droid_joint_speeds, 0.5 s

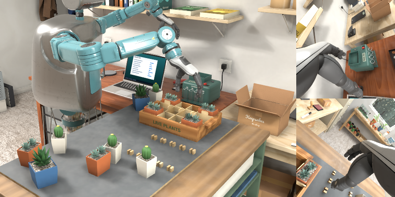R joints 106 56 -86 84 62 -82 60, 608 -409 227, 0 0 -100, 84 -54 0, 77, tips 15 1 124, 21 93 125, 4 93 125. L joints 93 82 -60 114 80 -82 31, 468 400 264, 0 0 -100, -100 0 0, 96, tips 15 12 123, 21 -106 124, 4 -106 125. Torso joints 298. Base. Camera 611 -1666 695, -11 92 -37, 99 12 1

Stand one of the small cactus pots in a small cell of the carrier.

[-0.19, 0.65, 0.09, 0.11, 0.06, 0.31, -0.41, 0.19, 0.000, 0.000, 0.000, 0.000, 0.000, 0.000, 0.000, 0.000, 0.000, 0.00, 0.00, 0.00, 0.00, 0.00, 0.00, 0.00, 0.00, 0.000, 0.000, 0.000, 0.000, 0.000, 0.000, 0.000, 0.000, 0.000, 0.000, 0.000, 0.000, 0.000]
